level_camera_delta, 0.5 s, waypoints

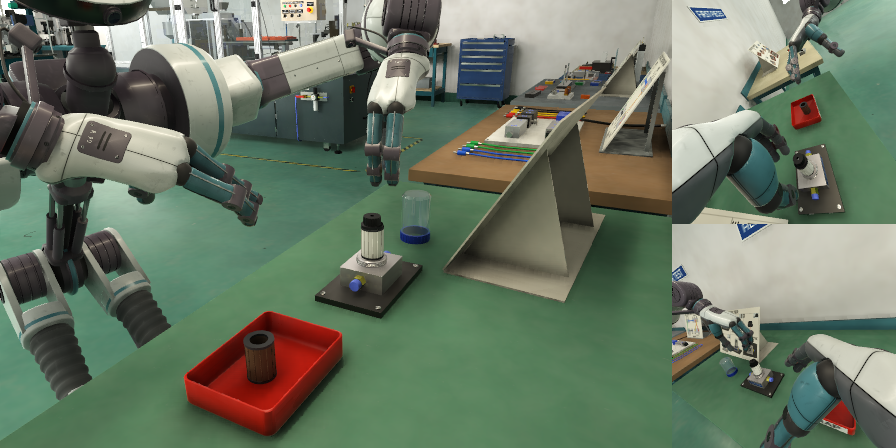R -173 191 572, 21 69 69, 96 0 -29, 119, tips 22 -14 152, 30 130 154, 6 130 154. L 74 209 760, -1 100 0, 19 0 98, 51, tips 21 -23 153, 34 -95 155, 9 -94 154. Camera 393, -1 37 93, 100 2 0

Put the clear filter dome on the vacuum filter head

R500500500500500500500t500501500i500500500m500499500 L551502602501427499524t500513500i500489500m500488500
